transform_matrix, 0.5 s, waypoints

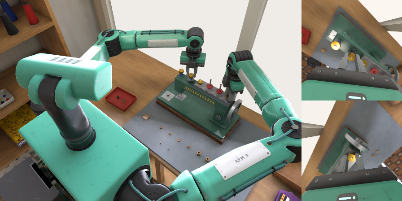R 684 -132 257, 0 0 -100, -69 -73 0, 23. L 682 79 267, -1 1 -100, 48 -87 -1, 23. Base. Camera -33 -382 1068, 44 47 -76, 68 -73 -6
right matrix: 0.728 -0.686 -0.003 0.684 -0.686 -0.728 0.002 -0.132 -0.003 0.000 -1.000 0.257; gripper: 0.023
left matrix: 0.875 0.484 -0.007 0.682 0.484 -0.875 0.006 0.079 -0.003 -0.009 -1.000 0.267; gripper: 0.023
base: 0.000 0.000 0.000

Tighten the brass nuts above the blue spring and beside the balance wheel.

right matrix: -0.209 -0.978 -0.001 0.684 -0.978 0.209 0.004 -0.132 -0.004 0.002 -1.000 0.257; gripper: 0.000
left matrix: 0.864 -0.503 -0.012 0.681 -0.503 -0.865 0.008 0.078 -0.014 -0.001 -1.000 0.267; gripper: 0.000
